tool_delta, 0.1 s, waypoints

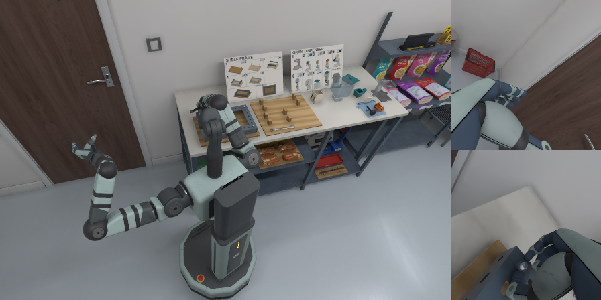R -114 1199 1280, 1 100 -1, -32 1 95, 10, tips 14 23 90, 14 55 92, 5 36 62, -8 34 55. L -568 899 777, -24 5 97, 91 -34 24, 81, tips 13 10 103, 18 -89 104, 3 -89 105, -11 -90 102. Base. Camera 2081, 3 77 64, 100 -4 0

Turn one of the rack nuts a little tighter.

R500501502499500494500t500500500i500500500m500500500r500500500 L500500500499499500500 B500500500
